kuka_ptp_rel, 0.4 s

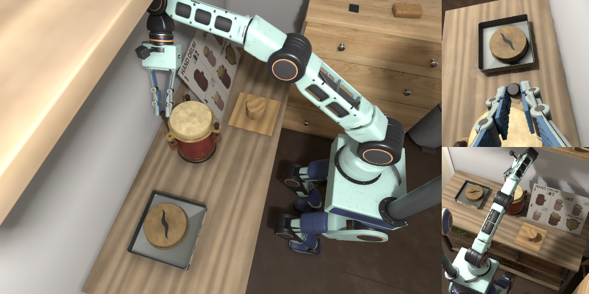R joints 8 53 4 32 32 103 -99, 655 76 323, -8 57 -82, 99 13 -1, 17. Torso joints 281. Base. Camera 344 481 950, 15 -46 -88, -96 -28 -2

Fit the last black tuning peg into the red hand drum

PTP_REL {A1 -0.02, A2 0.40, A3 0.05, A4 2.03, A5 -0.28, A6 -2.05, A7 -1.25}
GRIP(0.0)
